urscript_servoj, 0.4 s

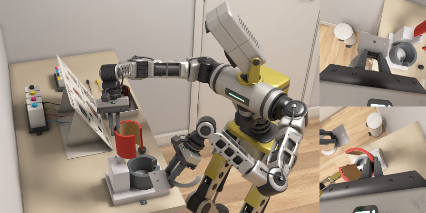R joints 98 32 -68 65 -84 91 -15, 586 -154 283, 25 40 -88, 79 -61 -5, 9. L joints 69 24 -46 103 -126 98 32, 533 71 206, 51 -25 -82, -44 -90 0, 29. Torso joints 319. Base. Camera 1419 961 1355, -56 -60 -57, -73 68 1
servoj([1.7169, 0.5556, -1.1903, 1.1416, -1.4599, 1.5842, -0.2685]) # right
rq_move(235) # right
servoj([1.2090, 0.4142, -0.8055, 1.7901, -2.2048, 1.7186, 0.5518]) # left
rq_move(187) # left
set_torso([0.319])
set_base([0.000, 0.000, 0.0000])

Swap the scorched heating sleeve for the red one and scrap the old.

servoj([1.6555, 0.5258, -1.1570, 1.1037, -1.3714, 1.6298, -0.5638]) # right
rq_move(254) # right
servoj([1.2094, 0.4144, -0.8051, 1.7918, -2.2049, 1.7194, 0.5528]) # left
rq_move(255) # left
set_base([0.000, 0.000, 0.0005])
